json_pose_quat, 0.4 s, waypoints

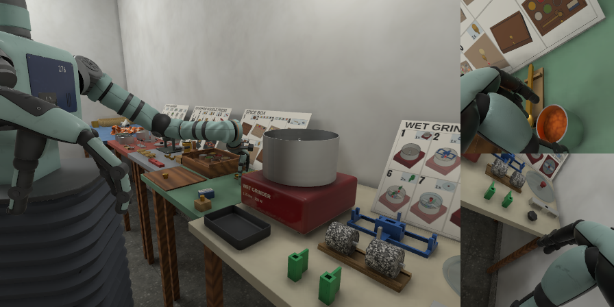R 310 -429 261, 0 0 -100, 100 0 0, 81, tips 13 -10 103, 18 89 104, 3 90 105. L 589 257 53, 0 0 -100, -50 -87 0, 39, tips 13 -4 104, 13 -75 106, 5 -36 62. Base. Camera 445 -671 364, 10 97 -24, 99 -10 -2
{"right": {"position": [0.310, -0.429, 0.261], "rotation": [0.002, -0.707, -0.707, 0.000], "gripper": 0.081, "thumb": [0.013, -0.010, 0.103], "index": [0.018, 0.089, 0.104], "middle": [0.003, 0.090, 0.105]}, "left": {"position": [0.589, 0.257, 0.053], "rotation": [0.000, 0.966, -0.259, -0.003], "gripper": 0.039, "thumb": [0.013, -0.004, 0.104], "index": [0.013, -0.075, 0.106], "middle": [0.005, -0.036, 0.062]}, "base": [0.000, 0.000, 0.000]}

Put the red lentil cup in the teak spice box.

{"right": {"rotation": [0.001, -0.707, -0.707, 0.000]}, "left": {"position": [0.589, 0.258, 0.038], "rotation": [0.001, 0.966, -0.259, -0.002], "gripper": 0.032, "thumb": [0.013, -0.008, 0.104], "index": [0.013, -0.071, 0.106], "middle": [0.005, -0.037, 0.062]}}
